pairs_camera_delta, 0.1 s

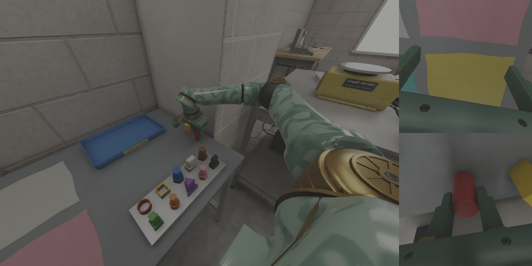R -7 -1 661, 17 62 76, -75 -42 51, 29. L -443 253 133, 1 78 62, 61 49 -62, 110. Base. Camera 460, 0 -77 -63

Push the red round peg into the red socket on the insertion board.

R: position x=+0 y=-21 z=-16 rotation rx=+0.1 ry=+0.0 rz=+0.0 grip=-10 | L: position x=+0 y=+0 z=+0 | base forward=+0 left=+0 turn_left=+0.0
